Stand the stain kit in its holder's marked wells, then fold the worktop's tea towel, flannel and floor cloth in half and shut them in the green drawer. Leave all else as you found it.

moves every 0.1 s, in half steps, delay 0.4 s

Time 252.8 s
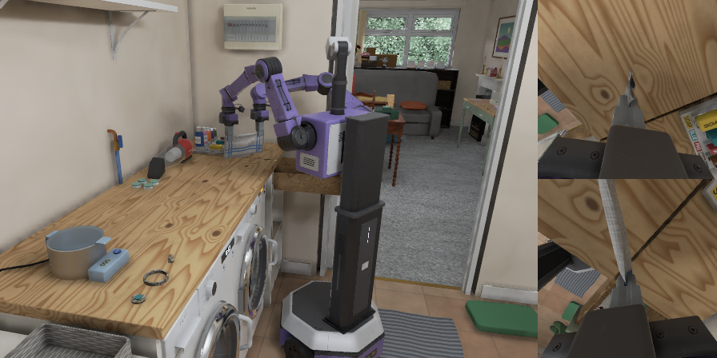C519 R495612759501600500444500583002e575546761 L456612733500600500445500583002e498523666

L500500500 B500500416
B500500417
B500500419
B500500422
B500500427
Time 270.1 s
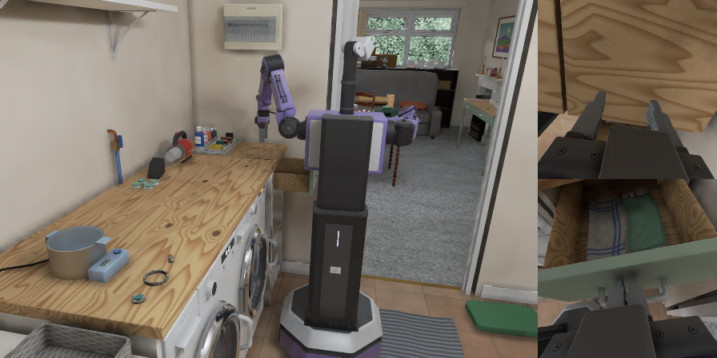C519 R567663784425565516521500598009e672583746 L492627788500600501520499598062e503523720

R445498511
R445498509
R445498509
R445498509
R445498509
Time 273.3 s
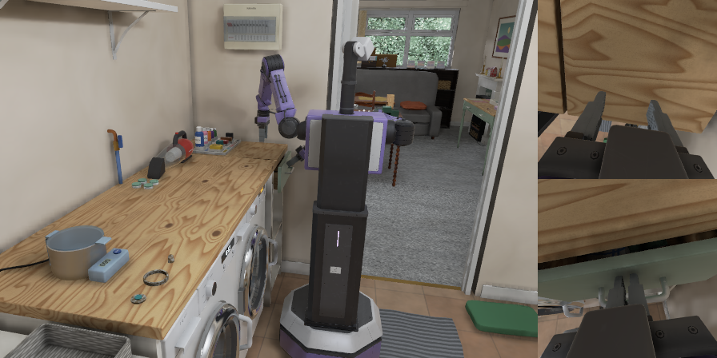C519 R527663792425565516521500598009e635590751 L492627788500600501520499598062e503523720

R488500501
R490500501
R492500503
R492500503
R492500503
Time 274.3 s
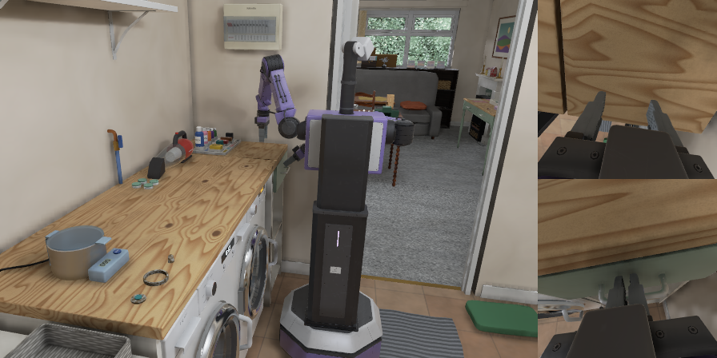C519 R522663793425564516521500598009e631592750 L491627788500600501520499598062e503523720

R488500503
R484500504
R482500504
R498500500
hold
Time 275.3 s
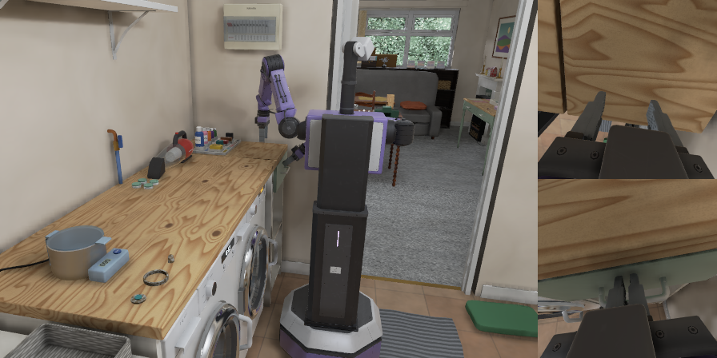C519 R521663793425565516520500598010e630592750 L491627788500600501520499598062e503523720

R522490496500502500540
R543482490500502500540 L500500500
R569474483500500502540
R584466478500500496536
R598460472496500482500
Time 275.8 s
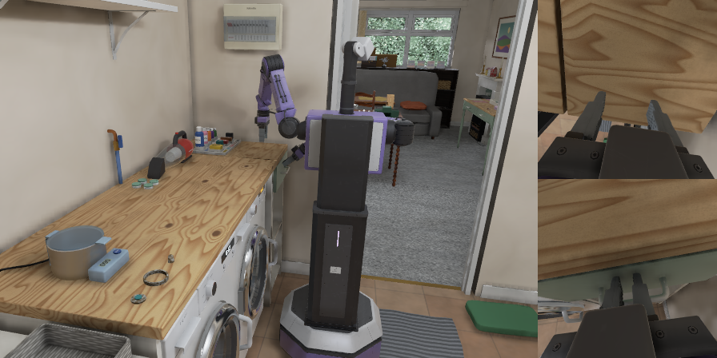C519 R522663793425565516521500598048e631592750 L491627788500600501520499598062e503523720

R602454470493500471500
R605452468492500463500
R601452468492498463500
R594456471493498467500
R578464474493498471500
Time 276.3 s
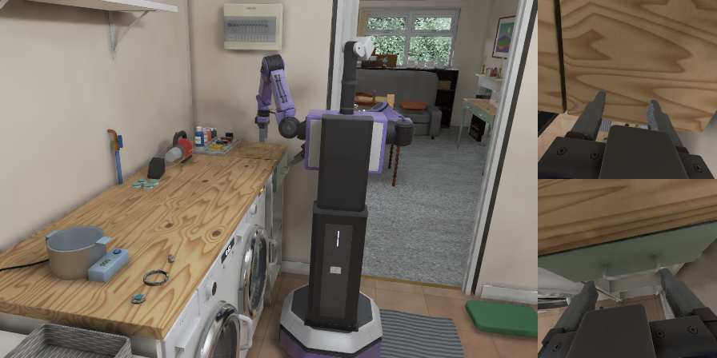C519 R539656789430570516522500598094e643574750 L492627788500600501520500598062e503523720

R560472480494500477500
R541480486496500482500
R523488492497500490500
hold
hold
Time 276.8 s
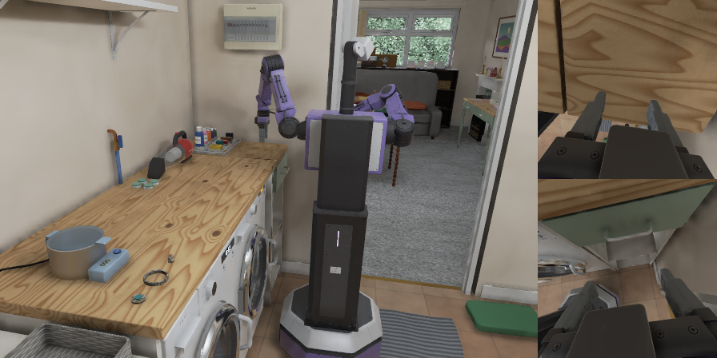C519 R557647783447584512521499598094e649556743 L492627788500600501520499598062e503523720

hold
hold
hold
hold
hold
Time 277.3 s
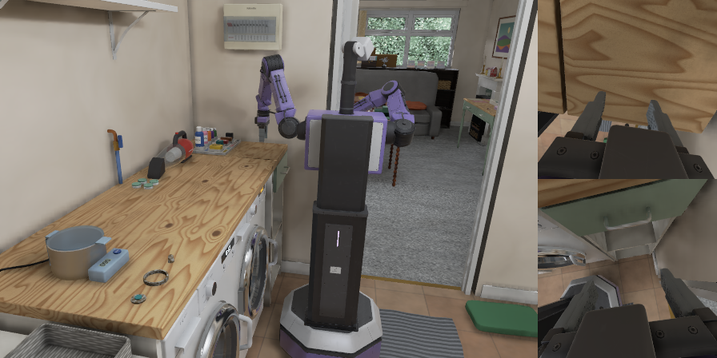C519 R560646782451587511521500598094e649554742 L492627788500600501520499598062e503523720

hold
hold
hold
hold
hold
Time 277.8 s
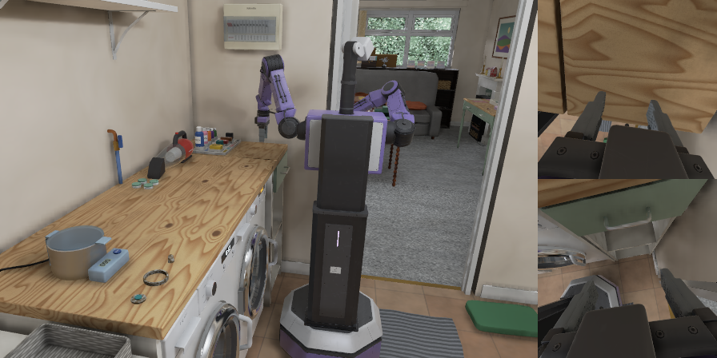C519 R560646782451587511521500598094e649554742 L492627788500600501520499598062e503523720

hold
hold
hold
hold
hold
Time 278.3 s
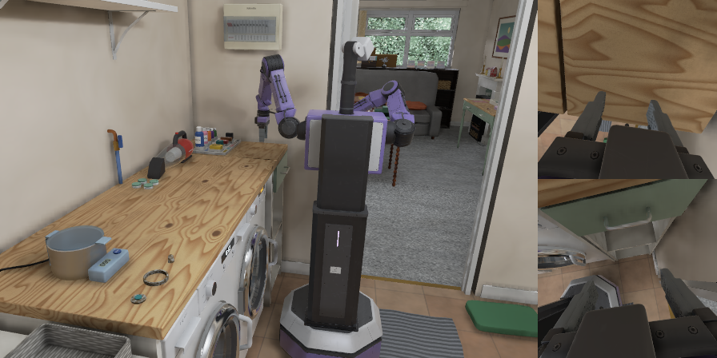C519 R560646782451587511521500598094e649554742 L492627788500600501520499598062e503523720

done
